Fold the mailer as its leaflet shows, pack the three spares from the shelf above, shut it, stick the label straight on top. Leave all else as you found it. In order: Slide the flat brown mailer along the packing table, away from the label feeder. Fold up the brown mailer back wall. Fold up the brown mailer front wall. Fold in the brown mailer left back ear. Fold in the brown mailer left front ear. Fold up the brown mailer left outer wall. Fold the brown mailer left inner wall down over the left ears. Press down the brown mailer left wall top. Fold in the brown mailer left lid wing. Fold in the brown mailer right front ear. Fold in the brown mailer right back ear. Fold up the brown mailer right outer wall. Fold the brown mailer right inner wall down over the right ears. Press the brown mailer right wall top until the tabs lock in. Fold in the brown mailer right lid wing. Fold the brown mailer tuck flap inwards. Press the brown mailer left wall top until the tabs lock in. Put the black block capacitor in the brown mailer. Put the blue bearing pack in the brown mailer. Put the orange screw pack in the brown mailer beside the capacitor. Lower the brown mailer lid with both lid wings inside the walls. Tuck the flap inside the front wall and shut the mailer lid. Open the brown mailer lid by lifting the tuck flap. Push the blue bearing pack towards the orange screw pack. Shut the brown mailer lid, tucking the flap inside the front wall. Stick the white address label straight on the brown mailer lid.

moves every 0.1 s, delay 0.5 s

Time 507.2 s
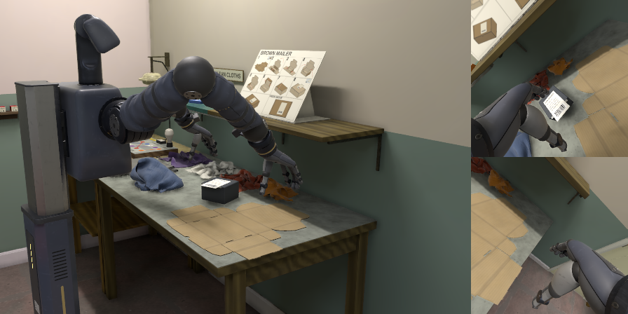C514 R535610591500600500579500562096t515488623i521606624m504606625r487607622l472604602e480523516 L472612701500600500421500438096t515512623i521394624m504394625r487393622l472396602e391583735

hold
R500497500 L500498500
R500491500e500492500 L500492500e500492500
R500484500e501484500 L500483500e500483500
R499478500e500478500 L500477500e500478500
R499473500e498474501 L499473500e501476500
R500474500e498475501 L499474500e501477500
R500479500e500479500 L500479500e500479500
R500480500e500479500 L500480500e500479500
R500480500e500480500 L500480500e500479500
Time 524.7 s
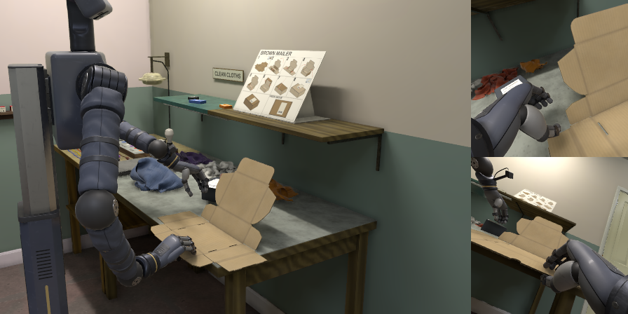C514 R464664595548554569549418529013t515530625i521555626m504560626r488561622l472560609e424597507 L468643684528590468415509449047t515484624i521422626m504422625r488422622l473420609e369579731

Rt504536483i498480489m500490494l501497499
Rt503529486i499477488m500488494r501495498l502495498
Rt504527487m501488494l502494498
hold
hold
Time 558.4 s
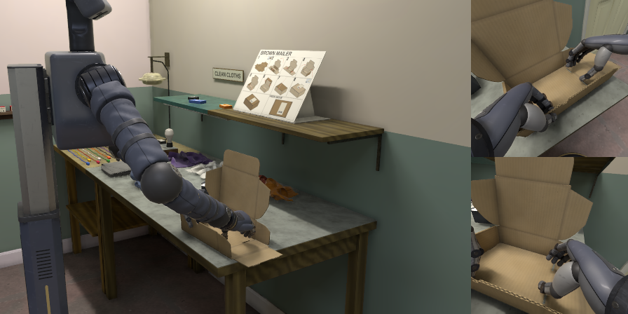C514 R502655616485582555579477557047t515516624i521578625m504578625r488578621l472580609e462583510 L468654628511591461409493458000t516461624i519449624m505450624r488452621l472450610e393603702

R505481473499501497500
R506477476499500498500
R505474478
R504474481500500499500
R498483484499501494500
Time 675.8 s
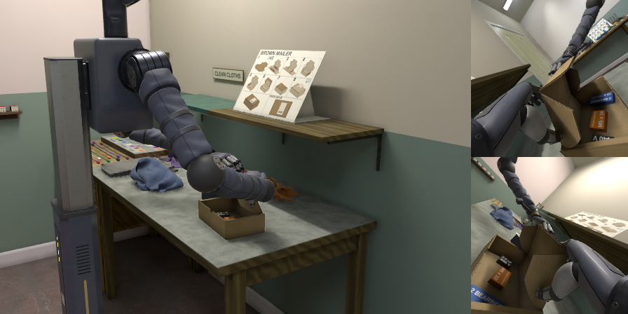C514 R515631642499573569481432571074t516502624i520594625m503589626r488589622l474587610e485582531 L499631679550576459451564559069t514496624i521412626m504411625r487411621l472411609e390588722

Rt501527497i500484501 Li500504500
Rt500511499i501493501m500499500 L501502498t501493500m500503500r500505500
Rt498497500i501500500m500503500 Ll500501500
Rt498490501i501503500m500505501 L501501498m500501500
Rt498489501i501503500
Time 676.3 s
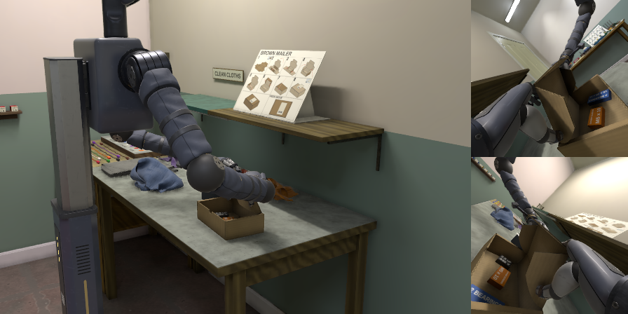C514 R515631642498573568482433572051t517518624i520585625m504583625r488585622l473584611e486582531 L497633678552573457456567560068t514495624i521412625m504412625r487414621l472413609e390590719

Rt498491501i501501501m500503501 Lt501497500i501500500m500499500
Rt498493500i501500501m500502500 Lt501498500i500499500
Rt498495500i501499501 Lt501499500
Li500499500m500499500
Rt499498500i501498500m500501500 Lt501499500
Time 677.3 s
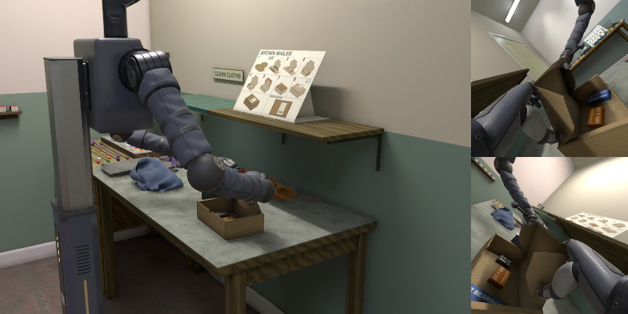C514 R515631641498573568482433572069t516506625i520593625m504588625r488585622l473584611e486582531 L497633678552573457456567560067t514496624i520413625m504413625r487417621l472415609e390590719

R499504500501500499500t499502500m500501500 L498491502498496508500t501500501i500498500m500498500r500496500l500496500
R499502501500500500500t499500500i501498501 L495482503499492513500t501500501i500497500m500497500r500493500l501495500
R500501501500500501500i501499500 L490476500500488516500m500497500r500493500l500494499e491463540
R501500501500500501500t500499500i501500500m500501500 L490478495500489513500r500495500l500496499
R502500501500500502500 L497487491500493507500
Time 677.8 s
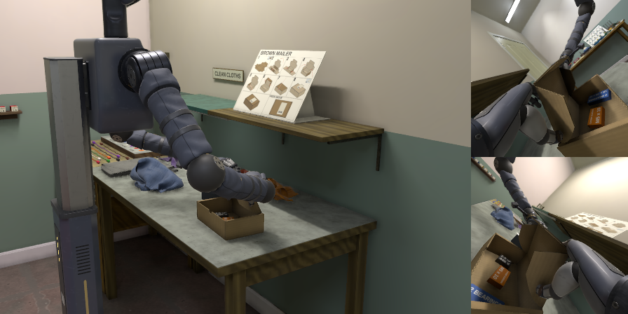C514 R515631641498574568482433572066t516508625i520591625m504586625r488585622l473584611e486582530 L497632678551575457452566558069t514497624i521412625m504413625r487417621l472415609e389590720

R502500501t500501500 L504495487499497503500
R502500501500500501500t500504500 L507499486
Rt500507500i500499500m500499500 L506500488t501498500
Rt501508500i500498500 L503500493
Ri500497500m500498500r500499500l499501499 Lt502495500
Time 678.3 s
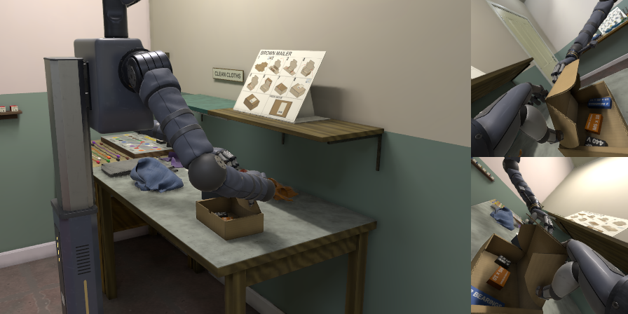C514 R515630642496574567484434573069t516505625i521591625m504588625r488585622l473584611e486581530 L493624677541584464432554549072t515497625i521410625m504409625r487409621l472408608e388575736

R499500501t501505500r500498500l499501499 Lt502495500
Rt501502500l499501499 Lt502494500
Rl499502498 L501500499
Rt501501500i500501500 Lt501494500
Rt500501500 Lt501494501
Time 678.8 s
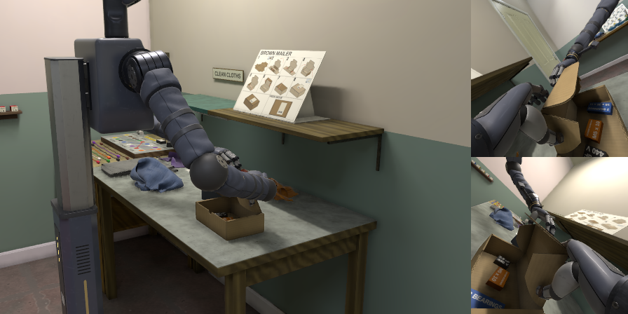C514 R516630642495575567485434573066t516507625i521589625m504587625r488585622l473584611e487581531 L495624673540584464431554548076t514500624i521410625m504409625r487409621l472407608e392574736

hold
Rt500501500m500501500
hold
Lt501494500
hold
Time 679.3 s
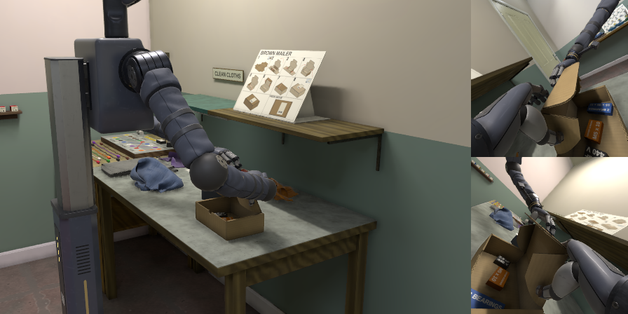C514 R516630642495574567485434573066t516506624i521589625m504586625r488583622l473584609e487581531 L496624673540584463431554548074t515498624i521410625m504409625r487409621l472407608e392575736

hold
hold
hold
R497502500502500496500t500501500 L498502498501499500500
R494503498504500493500 L496504497502498500500
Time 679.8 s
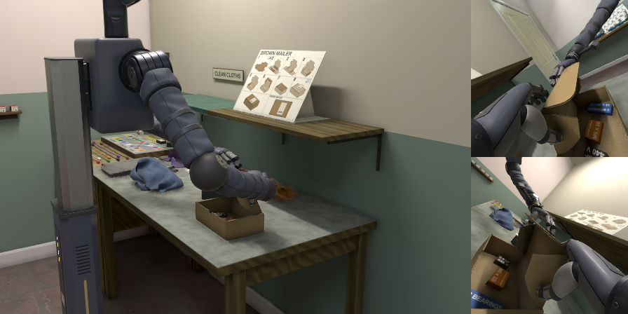C514 R516630642495574567485434573068t516506624i521589625m504587625r488583622l472584609e487581531 L496624673540584463431554548072t515497624i521410625m504409625r487409621l472407608e392575736

R493504497505500492500 L495504496503498499500t501496501
R494505497505500491500 L495504496503498499500
R495505497505500491500e481512502 L496505495502498499500e517480512
R495505497505500492500e479512502 L497505497502498499500e521477512
R495506497505500492500 L496506498502498500500e519481509
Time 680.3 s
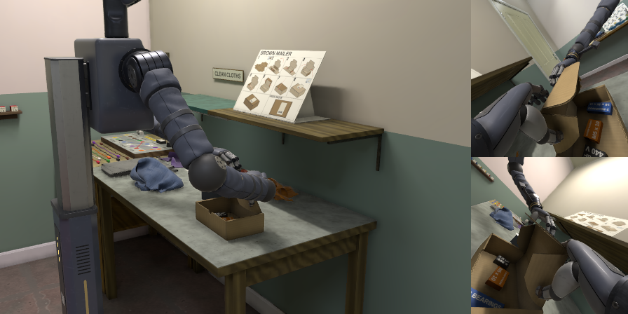C514 R515631641499573569481432571068t516505624i521589625m504587625r488583622l472584609e484582530 L495625672541584465431553548072t515497624i521410625m504409625r487409621l472407608e393573737

R495506497505500491500 L496506498502498500500e514487505
R495506497505500491500 L496506497502498499500e510493502
R495506498505501492500 L497506497502498499500e508496501
R495506498505500492500 L497507498502498500500e506498500
R496506498505500492500e484509506 L497506498502498500500t501497500e505500499
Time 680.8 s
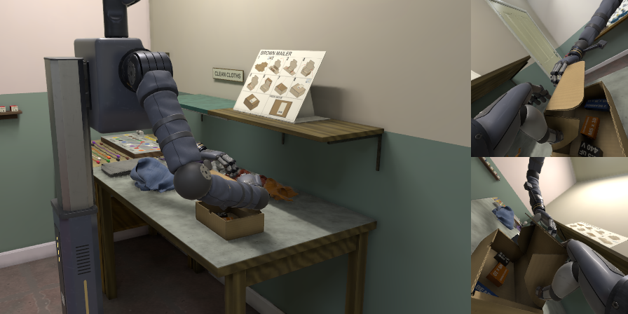C514 R513633640509566575471430565068t516505624i521589625m504587625r488583622l472584609e475587531 L493627671543585470430553548072t515497625i521410625m504409625r487409621l472407608e401563743

R497504499503500495500e488508505 L498504498e503500499
L500501499501499500500e502500500
hold
Lt501498500
L500500500
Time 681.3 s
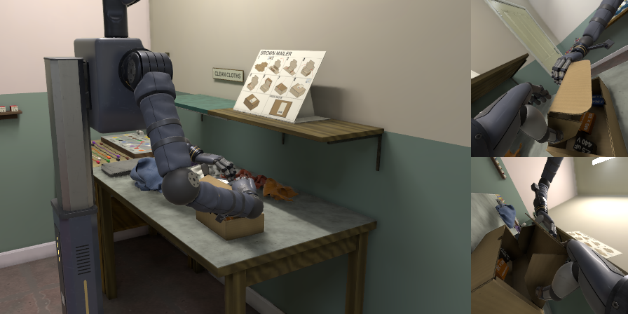C514 R511635639519557580460430559068t516505624i521590625m504587625r488583622l472584609e468591532 L491631670545586475428551547071t515496625i521410625m504409625r487409621l472407608e405561743

Rt500501500 L497497502499502500500
R500501500t500499500i500501500m500501500r500501500l500501500 L495495504499504501500t501497500
Rt500497500i500503500m500503500r500503500l500503500 L494494505500505501500
Rt500496500i500504500m500504500r500504500l501502500 L494494505500505501500
R500501500t500496500i500504500m500504500r500504500l500503500e496503503 L495494502499506501500e472517493
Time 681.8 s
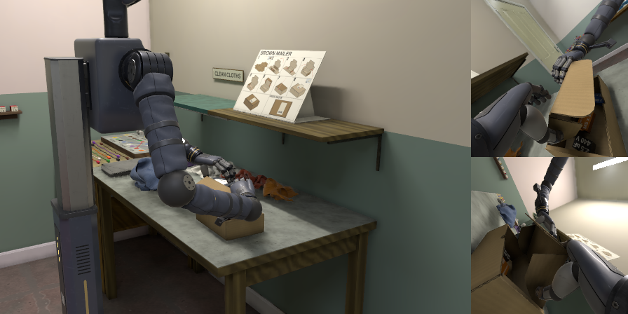C514 R510635639519556581460430559068t515505624i521589625m504587625r488583622l472584609e467592533 L490631670545586476428551547073t515497624i521410625m504409625r487409621l472407608e405561743

R500501499m500503500r500503500l500503500e495503503 L493494504499506502500t501500500e460530485
R500501499i500502500e496503503 L483488505500510503500t500501500e461521488
R500501499e496503503 L475477501499517504500t499497500i500504500m500503500r500504500l500503501
R500501499t501500500e496502503 L474470490498521504500t499496500i500505500m500505500r500505500l500505501
Re498501501 L476471483498520505500i500505500m500505500r500505500l500504501
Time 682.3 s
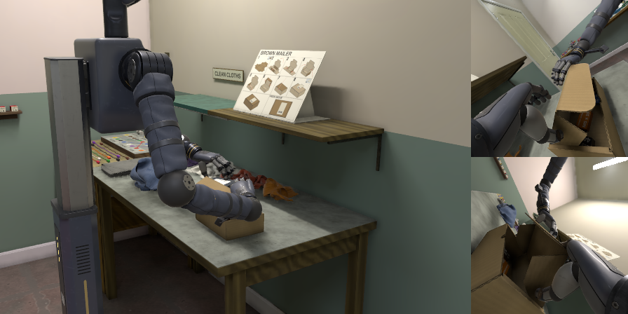C514 R510636638519556580460430559077t515501624i520594625m504590625r488587622l473587609e466593533 L488628671542586471432551553070t516495624i521410625m504409625r487409621l472407608e397563743

Ri500499500 L485482484500509505500t500497500i500502500m500501500r500503500l500503500
L496494488501496504500t501487499i500507500m500503500l500501500
L501499490502490502500t500496500i500503500m500501500
Rt501501500 L502499491502489502500t500502500i499500500m500502500e503498501
L502499490501489502500i500497500e497510494
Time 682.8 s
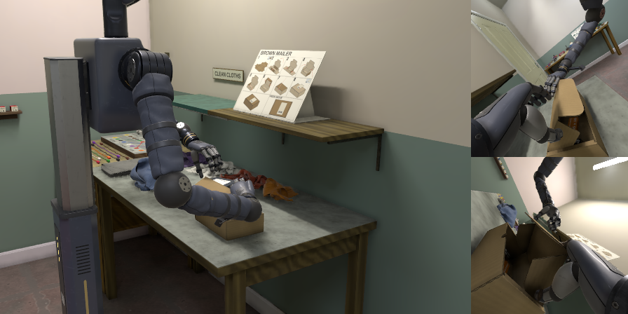C514 R510636638519556580460430559080t515499624i520596625m504592625r488588622l473590609e464593534 L475616669525588460447547570063t515492624i521414625m504413625r487413621l472412609e385565742

Ri501499500 L503500487501488502500e490526484
L505500487502486502500e486537475
L506501488503485503500e486540469
L507503486504482504500e486548456
Rt501501501 L509505483504477504500
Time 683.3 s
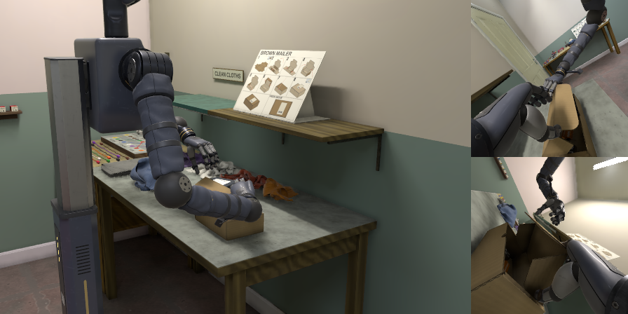C514 R510636638519556580460430559080t515499624i520595625m504592625r488588622l473590609e464593534 L475615663525591466435542563058t515489624i521417625m504415625r487415621l472413609e387564743

L511507482505474504500
Rt501502501i500499501 L513508482505474504500
L514509483505474505500
Rt500501500i500498501r500504500l500504499 L514510484505475505500
Rt500505500i500495500m500498500r500499500l500499500 L510506488504483503500
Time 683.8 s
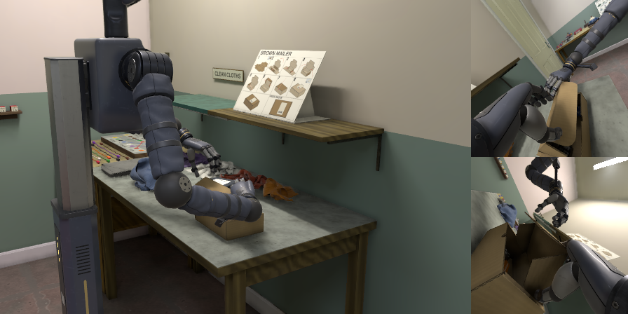C514 R510636638519556580460430559079t515499624i521595625m504592625r488588622l473590609e464594534 L478616656528594479416534541060t515491624i521416625m504416625r487415621l472413609e380587723

Rt500513501i500492500m500496500
Rt500520500i500489500m500494499
Rt500513501i500495501m500497500
Rt500507500i500496500m500496500r500495500l499499499
Rt500501499i500496499m500495500r500492500l499496499
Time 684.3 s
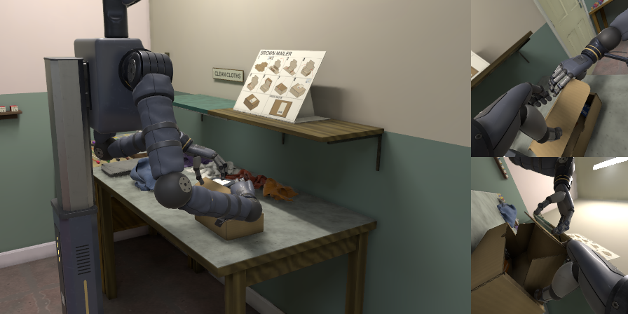C514 R510636638520556580460430559076t515501625i521592626m504591625r488589622l473589609e464593534 L484621648525597499403525502060t515491624i521416625m504416625r487415621l472413609e381604688

Rt500498499i500497499m500496500
Ri500498500m500497500r500494500l499497498 L500500499
Rt500501499i500498500m500497500r500495500l499497499 L500500499
Rt500501500i500499500l500497500
hold
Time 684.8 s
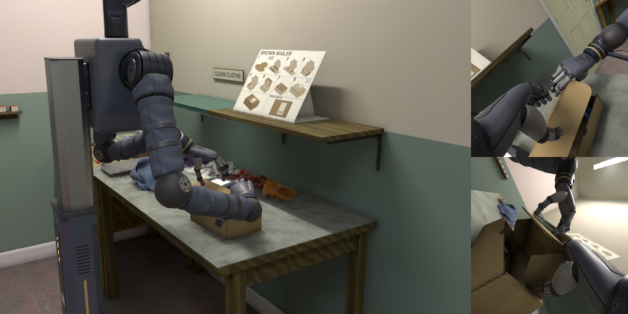C514 R510636638520556580460430559056t515513625i521583626m504585625r488583622l473583611e464594534 L484621648525597500403525503060t515491624i521416625m504416625r487415621l472413609e382604687

hold
Rt500501500 L494506498500494498500
Rt500499500 L489511496500488497500
L491514496500491497500
L498515499500497497500
Rt500501500 L501516502501499497500
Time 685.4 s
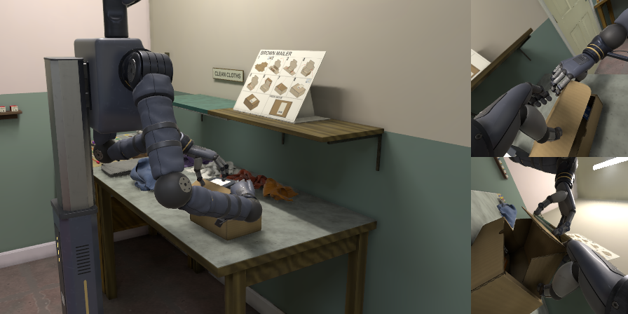C514 R510636638520556580460430559055t515511624i521581625m504580625r488576622l473578609e464594534 L484621648525597500403525503060t515491624i521416625m504416625r487415621l472413609e382604687

R502500501t500501500i500501500m500501500r500501500l500501500 L500515502501500496500
R509495497497498501500t500499500i500503500m500503500r500503500l500503500 L499509501500500497500
R518491495493495502500t500497500i500504500m500504500r500504500l500504500 Lt499499500
R530490498488493504500t500493500i500508500m500509500r500512500l500510500
R537494506485491505500t500486500i500514500m500515500r500517500l500518496 L501501500t499499500
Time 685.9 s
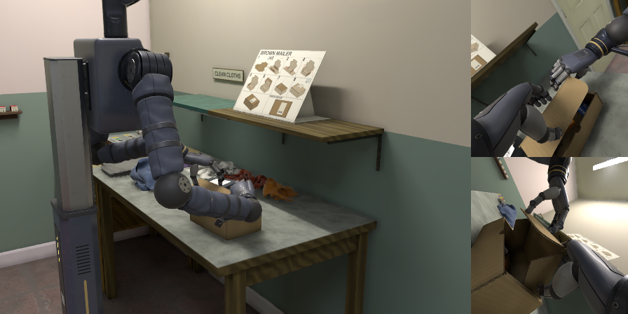C514 R510636638520556581459430559056t515510624i521581625m504580625r488576622l473578609e464594534 L482627647530595503405530492061t515491624i521415625m504416625r487415621l472413609e373604680

R532502521483490505500r500517499 Li500502500
R521512536482490506500i500508500r500511499
R510518545482490506500m500503500e542493553 Li500502500
R503521545482490505500 Lt500498500
R493523539483491504500l499502499
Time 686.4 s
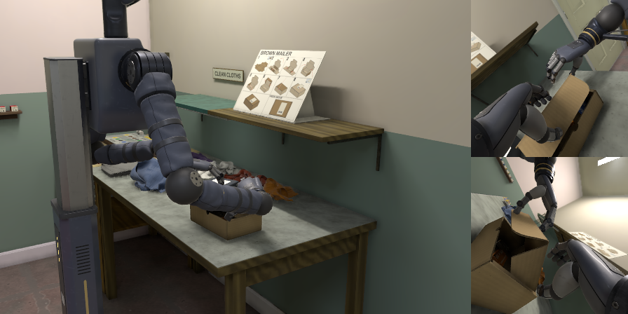C514 R519633637511566574457436564067t515506625i521587625m504587625r488584622l472586610e480588535 L482630647533594503406533491062t515492624i521414625m504416625r487415621l472413609e371603681

R482525532484492504500 Li500503500
R477525525486492504500
R477522519487492504500
R480515509
R485508499497499501500
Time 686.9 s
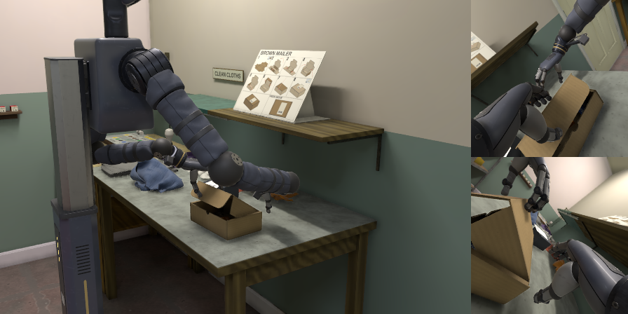C514 R526642656490587549450454573088t515495624i521598625m504598625r488598621l473597606e500585562 L482630647533594503406533491061t515491624i521415625m504416625r487415621l472413609e371603680

R492503495
hold
R499500499 Li499502501
Lt499498500
hold
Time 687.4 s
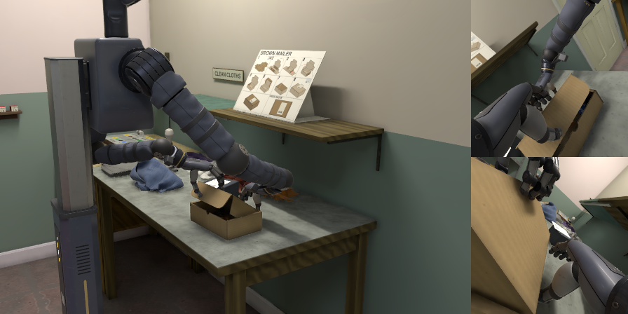C514 R515654665480594528444466575088t515495624i521598625m504598625r488598621l473596606e501585576 L482630647533594503406533491060t515491624i521415625m504416625r487415621l472413609e372603680

Ri501499500 Li500502500
L501501500t499500500i500500499m500498500r500498500l500499500
Ri502500500 L506505504500501501500t499501500i500499499
Ri502500500 L512509508500501503500l500499500
L515511510500501507500t499501500i500498500l500499500e523503511
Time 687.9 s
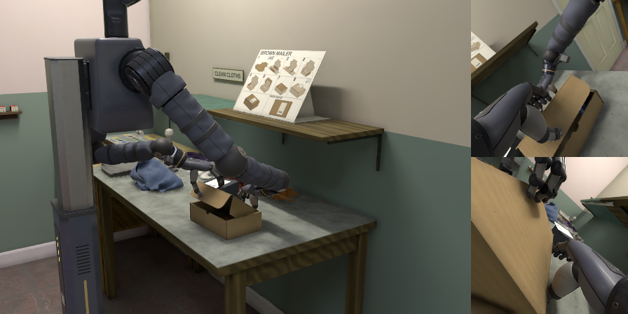C514 R514654664480594527444466576088t515495624i520598625m504598625r488598621l473596606e501585575 L482630647533594503406533491060t515491624i520416626m504416625r487415621l472413609e371603680

L515512509499500509500t499502500i501497500m500498500r500498500l500498500e525503510
R500500500 L509513505500500504500t498502500i501497500l500498500
L502514501500500496500i501497500
L495515499501500491500i500499500
L493514498501500491500t498499500i500497500m500497500r500498500l500498499
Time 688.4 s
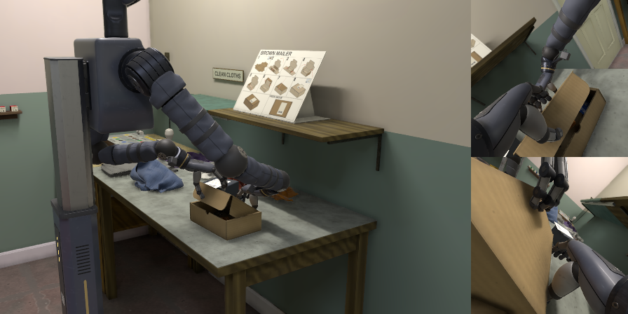C514 R513654664480594527444466576088t515495624i521598625m504598625r488598621l473596606e501585575 L485633649528596503404528492064t516493624i520415625m504414625r487413621l472412609e377604683

L497512497500500503500
L501509497499500515500m500498500
L502505498499501513500i500501501
Ri501501500 L500503499499501506500t498497500i500502501
L499502499t498496501
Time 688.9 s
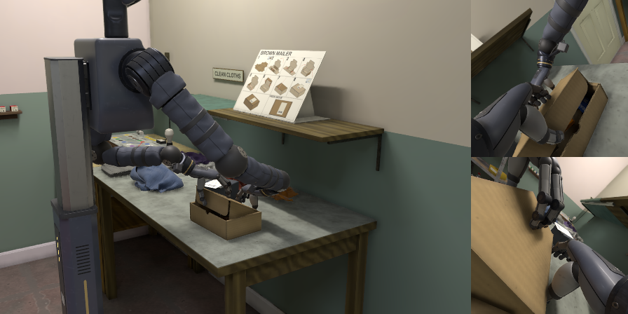C514 R513654664480594527444466576088t515495624i521598625m504598625r488598621l473596606e501585575 L486641650532595503406532492073t516497624i521408625m504411625r487410621l472410609e375604682

Li500501500r500502500l500499500
Lt499489500i500505500m501503500r500504500l500501500
L499501499t500485500i500507500m501504500l499499500
L491498496500499500500t500490500i500504500m501502500r501500500l500499499
L483496492500498499500t499499500i500500501m500498500r500494500l500494498
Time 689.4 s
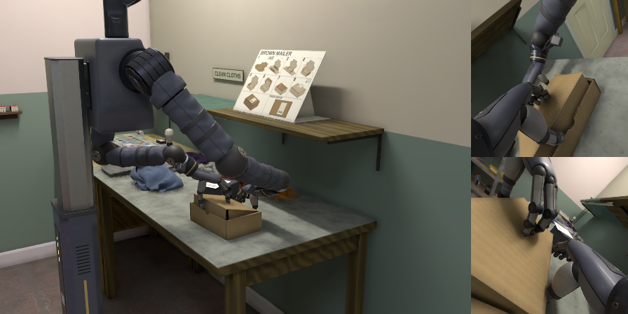C514 R514654664479594527444466576088t515495624i521598625m504598625r488598621l473596606e501585575 L486642649519598501402519492077t516500624i521408625m503408625r487410621l473411609e381605682

L482501490t499508500i500496500m500495500r500491500l500493497
L486507492501499500500t499510500i500495500
Ri499500500 L491512495i501496500r500496500l500497499
L494515496
R504497500 L497513497e498499501
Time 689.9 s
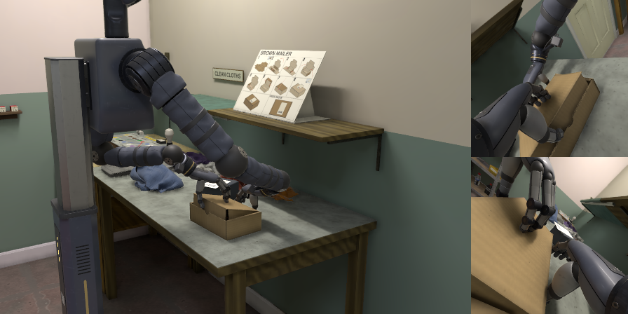C514 R513654664479594527444466576088t515495624i522598625m504598625r488598621l473596606e501585575 L482641647520598502403520490070t516493625i521408626m504408625r488409622l473408608e377604681

R508492497500501499500t500504500i500495500m500496500r500495500l500496502 L498510498i500501500e500500502
R514482487498506498500t500512500i500488500m500488500r500487500l500488503 L498511499i500502500e500500501
R518473476495511498500i500488500m500488500l500488502 L498512499m501504502e501500500
R520469471494514497500t500511500i500488500m500488500r500488500l500488501 L499512499i501504501
R521468471494515497500t500510500i500488500m500488500r500488500e511478454 L498508499500499503500t500497500i500507501m501508502r500504500l500504502
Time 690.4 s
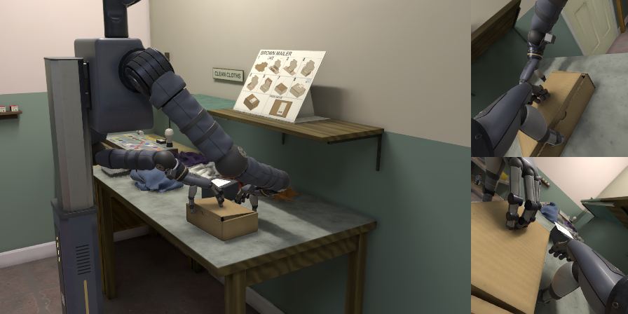C514 R514654664480594527444466575088t515495624i521598625m504598625r488598621l473596606e501585575 L479645645521598503403522489085t515502625i521402625m503402624r487404622l473404607e372604678

R520468471494515497500t500510500i500488500m500488500r500488500l499493499e510475457 L497490500503493498500t500489500i500514501m501515502r500512500l500511503
R516469471493514497500t500510500i500495500m500495500r500495500l499497500e508474460 L496471503506486493500t500489500m501514501r500512500l500511502
R500471468491510497500t500508500i500495500m500495500r500496500l500497500 L495465514508482488500t500490500i500511500m500512500r500512500l500511501
R485474466490506497500t501507499i500495499 L491476527509481486500t500490500i500510500m500512500r500512500l500511500
R475478468489502496500t500501500i500497500 L489488537509481485500t500490500i500510500m500512500r500512500l500512500e483493495
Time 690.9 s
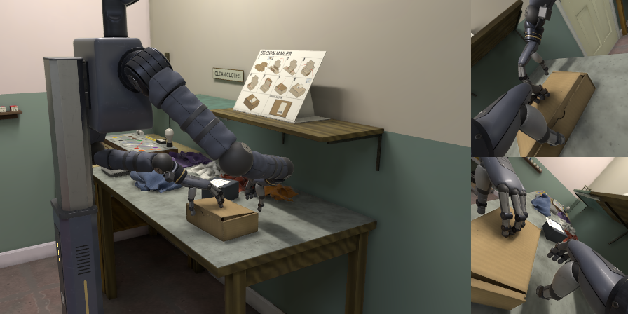C514 R524638650491597521461477589054t515511625i521579625m504580625r488579621l473579609e505578555 L478646645525597505404525488083t515501625i521403625m504402625r487406622l472406607e371603678

R473483472489500497500t501509498i500495499m500498499l500499500 L490497544509482485500t500490500i500511500m500512500r500512500l500511500
R483491483493500499500t501519495i500490498m500495498 L490502549510482486500t500490500i500512500m500506500r500505500l500505500
Rt500499500i500501500m500499500 L490503550510481486500t500490500i500507500m500505500r500505500l500504500
Rm500501501 L490503550509481485500t500498499i500503499l500502500
Rt499488503 L491504550509482485500t501486496i500509497m500507498
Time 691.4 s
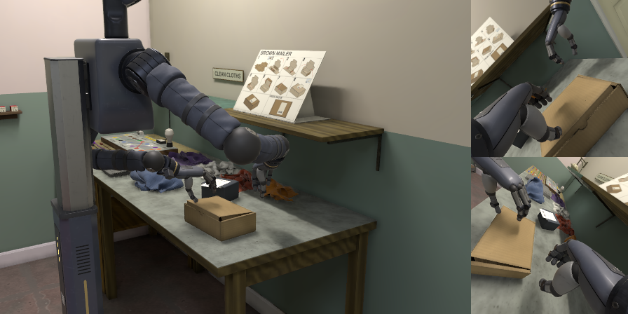C514 R521625634499600507472493596036t515521624i521571625m504573625r488573621l473576609e507563535 L475634656540588526419547465048t515486625i521422626m504423626r487424622l473424609e362601667

L491504550510482486500t500496499i500503499m500501499
L491504547509483487500t501485497i500508499m500503499
L494502529505489491500t502479493i500510497m500504498
Lt500501501i500499501m500500501
Lt499512503i500493502
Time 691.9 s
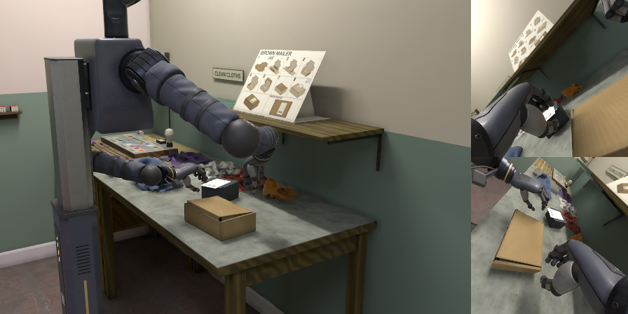C514 R517623629500600501472500596035t515522624i521572625m504572625r488573621l473575609e507560531 L470635684548569555450573453027t515474624i521433625m504432625r487432622l472431609e360600672

L500500499
R499500500
hold
L500500501
L500501502
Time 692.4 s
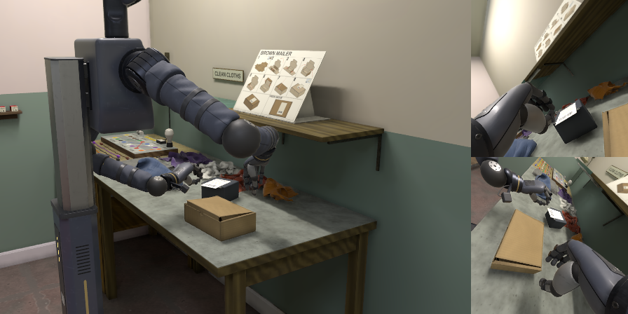C514 R517623629500600501472500596036t515521625i521572625m504572625r488573621l473575609e507560531 L468635697546557568468582453018t515468623i521436625m504434625r487432622l472431609e364602673

hold
L500500500
hold
hold
R484505505499496500500t500498500i500502500m500502500r500502500l500502500
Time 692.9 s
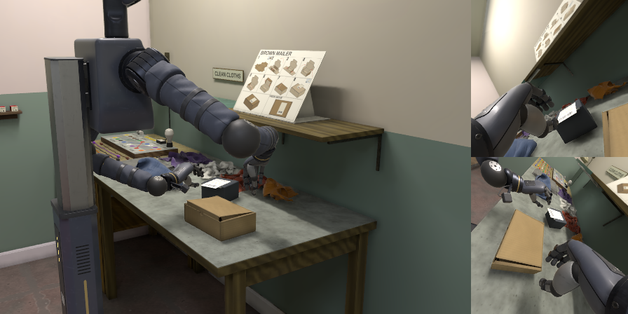C514 R517623629500600501472500596036t515521625i521572625m504572625r488573621l473575609e507560531 L468635698546557568468582452024t515473624i521434626m504433625r487432622l472431609e364602673

R469510511499492500500
R462512514499491499500m500502500
R462512515500491499500
R462512514500491500500
R463512513500491500500
R463513513500491500500
R463513513499491500500
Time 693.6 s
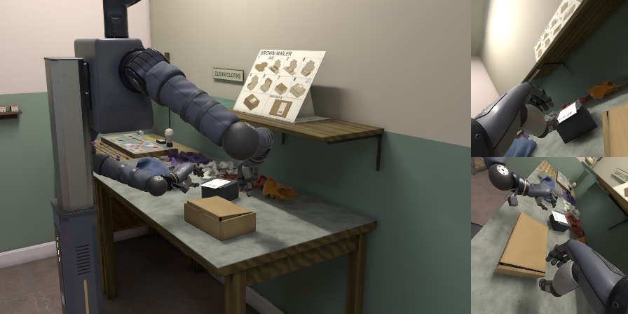C514 R509626632500600499465501594040t515520625i521574625m504574625r488575621l473577609e507564535 L468635698546557568468582452024t515473624i521434626m504433625r487432622l472431609e364602673

R467514512499492500500
R473516510500494500500
R485518505500497500500
R494519502
R499515500
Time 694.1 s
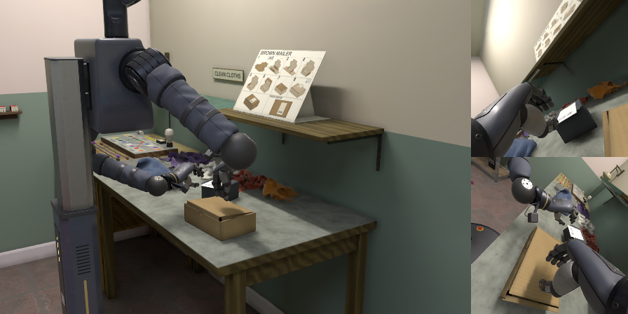C514 R488633640501600499450501586040t515519625i521574625m504575625r488575621l473577609e505573544 L468635698546557568468582452024t515473624i521434626m504433625r487432622l472431609e364602673

R500509499
R502509498i500504501
hold
Rt501500500i500505502
Ri500506502
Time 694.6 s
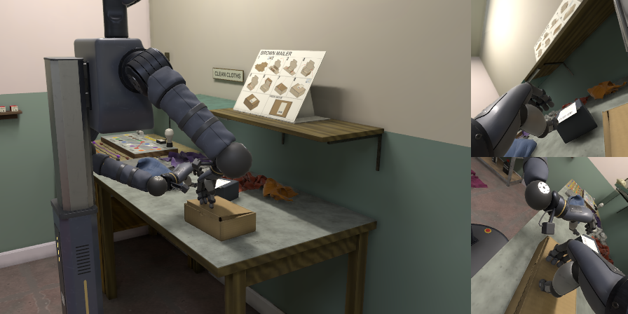C514 R478641644501600499444501583039t515519625i521572624m504575625r488575621l473577609e502579549 L468635698546557568468582452024t515473624i521434626m504433625r487432622l472431609e364602673

R502506497t501496500i500511502m500504500r500504500l500504500 L500500498t500504500i500495500m500496500r500496500l500496500
R502495497t501486500i500522501m500512500r500512500l500512500 L495497481499505502500t500513500i500487500m500487500r500489500l500487500
R504483500t500478500i500532499m500519500r500520500l500519497 L489494463497511503500t500516500i500484500m500484500r500488500l500485500
R516483511503499501500t500480500i500527497m500519500r500519500l500517496 L485491455496514504500r500488500
R530491521506499504500t500488500i500509499 L484491454496514504500l500495500
R538498527507499505500i500498501 L486493453496514503500
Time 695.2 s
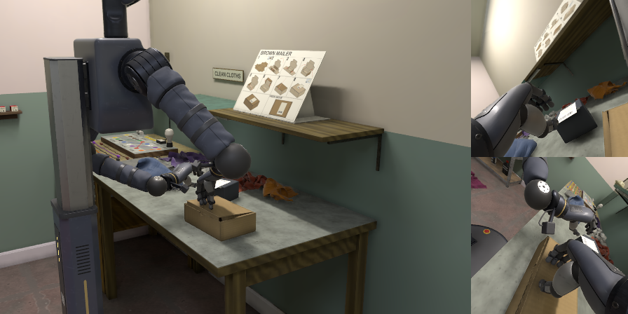C514 R479641644501600500444501583041t515518624i521572625m504575625r488576621l473578609e502579548 L468635697546557568468582452026t515474624i521433626m504433625r487432622l472430609e364602673

R541500528507499505500 L488494454496515503500
R540500527507499505500i500496501 L490494454497515504500
R538500526507500505500 L493496453497515504500
R535505523507500505500i500499500 L505503455496515504500
R532512518507499505500 L519509458497516505500
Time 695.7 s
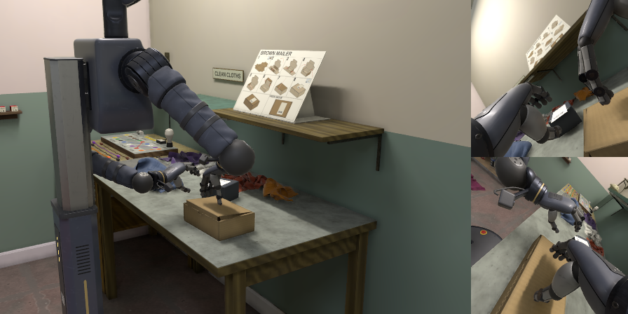C514 R487636649497600504443495582090t515495625i521603624m504597626r488598622l473597606e506576553 L461632676555564554453577456057t515489624i521417626m504417625r487417622l472415609e352597672

R521524509507499504500 L528513461497517505500
R510533500507499504500 L532515466497516505500
R501534493506499503500 L535518481498513504500
R497528492504500503500 L535518496499508503500
R494520492502500501500e493506500 L526512505499504501500
